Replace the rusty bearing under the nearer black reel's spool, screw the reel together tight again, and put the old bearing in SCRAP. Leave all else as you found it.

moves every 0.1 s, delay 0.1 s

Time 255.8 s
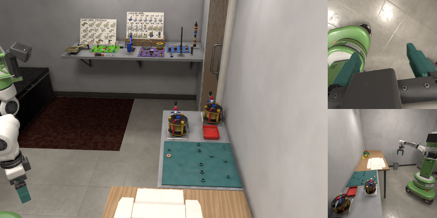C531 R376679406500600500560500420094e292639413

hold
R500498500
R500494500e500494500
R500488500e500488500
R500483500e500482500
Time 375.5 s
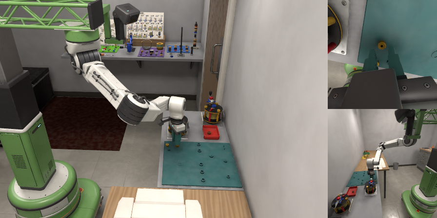C531 R517714521501600500542500409024e470624456

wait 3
R500510500
R500519501
R499518501499500501500
R500511500
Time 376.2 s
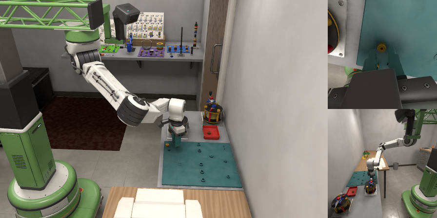C531 R517718521500600500542500409024e470627457

R500505500500500500500
hold
hold
R500499500500500500476
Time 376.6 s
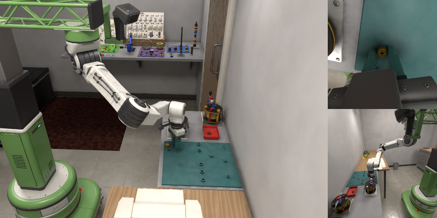C531 R517721521500600500542500409024e470629458

hold
hold
hold
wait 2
R500496500
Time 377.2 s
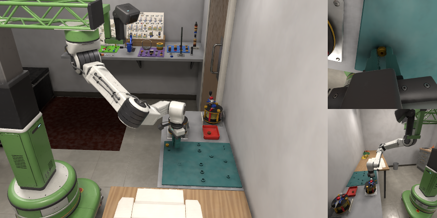C531 R517721521500600500542500409016e470628458

R500478500500499500500
R500458500500498500500e502472492
R499448501500496500500e502465491
R497448505500495500500e503465494
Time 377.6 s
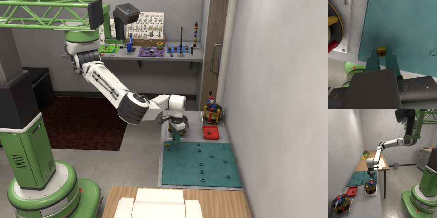C531 R517709521500600500544500410016e471623456

R491455516500495500500e507471500
R485464528500495501500
R479479538500495501500
R476491543500495500500
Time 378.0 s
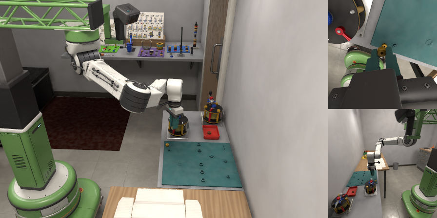C531 R512692530500600500550500414016e473611456

R475500547500496500500
R480503547500497500500
R496507542500498500500e525511533
R511511534e521509530
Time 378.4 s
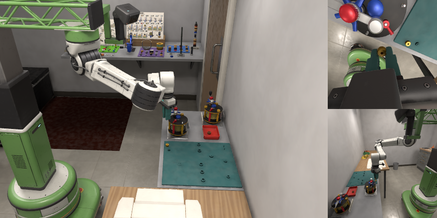C531 R504692549500600499555499416016e483614466

R512508520e512507519
Re504503507
hold
hold
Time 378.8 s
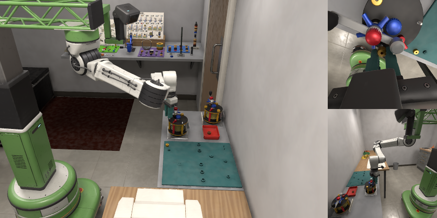C531 R507695556500600500555500417016e489617475

R500500500
R500502500
R500507500
R500509500
R500509500
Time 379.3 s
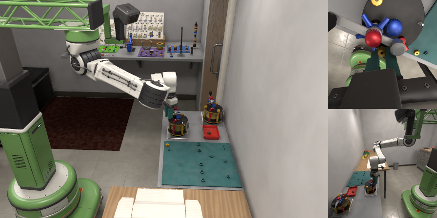C531 R507697556500600500555500417016e488618475

R500506500
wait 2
R500501500500500500510
R500501500500500500508
hold
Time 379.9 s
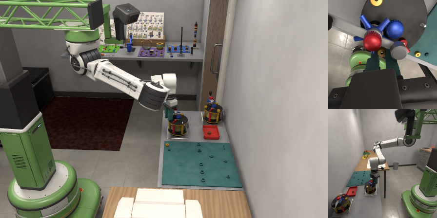C531 R507698556500600500555500417016e488619475

hold
hold
hold
R492499496
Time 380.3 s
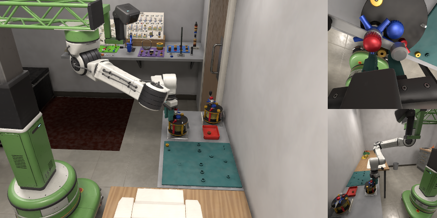C531 R507699556500600500555500417024e488620475

R478499490
R475499488500489500500e491495485
R486500493500467500500e500484495
R497500498500451500500e507476503
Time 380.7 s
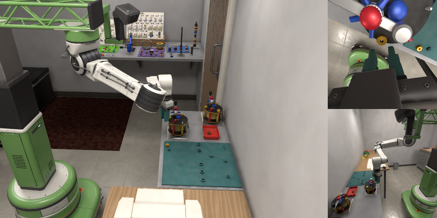C531 R500699553500600500560500420024e486619471

R500500500500445500500
R502499499500452500500
R508499497500466501500
R510499509500481501500
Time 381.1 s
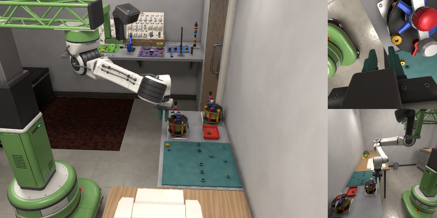C531 R500699552500600500598500479024e488610473

R506500533500492500500e519500531
R497500536
R493500516
R493500483
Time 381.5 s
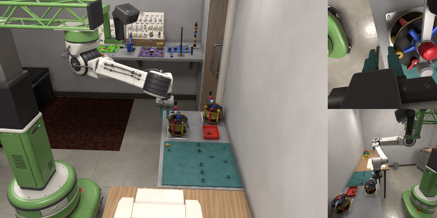C531 R501699560499600499600501496024e494609481

R503500471
R511500490
R509500523
R501499532
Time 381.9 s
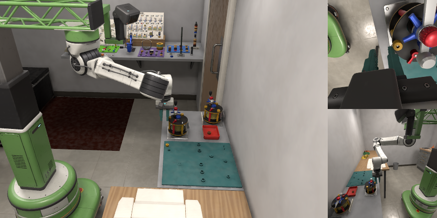C531 R501699554499600500600501496024e490608475

R493499509e503500505
R493499482
R503500472
R511500490
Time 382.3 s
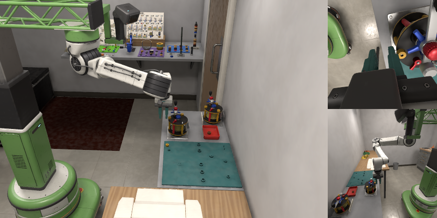C531 R499698557500600500600500496024e492609478

R509499524
R501499533
R493499509e503501505
R493499482e491495483
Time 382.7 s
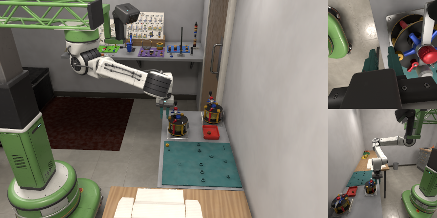C531 R501699561499600500600501496024e493610481

R503500472e487492477
R511500491
R509500524
R501499533
